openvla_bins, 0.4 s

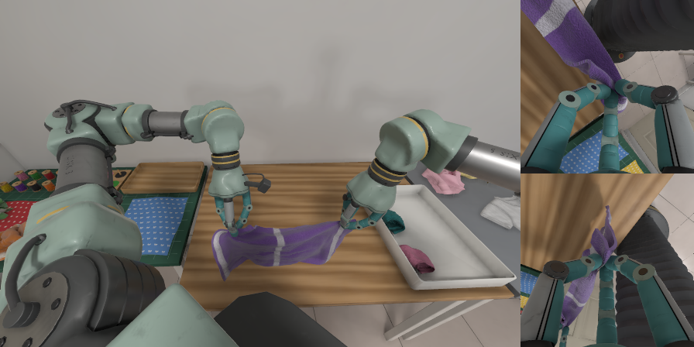R 214 121 475, -17 77 62, 4 63 -78, 1, tips 0 -16 147, 7 1 147, -3 1 148. L -60 126 467, 8 95 31, 3 31 -95, 4, tips 0 20 146, 4 -1 145, -5 4 147. Base. Head 37 39. Camera 1442, 0 -77 -63

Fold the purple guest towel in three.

128 132 130 128 128 128 29 128 128 128 128 128 128 128 128 128 128 133 129 128 128 128 27 128 128 128 128 128 128 128 128 128 128 128 128 128 128
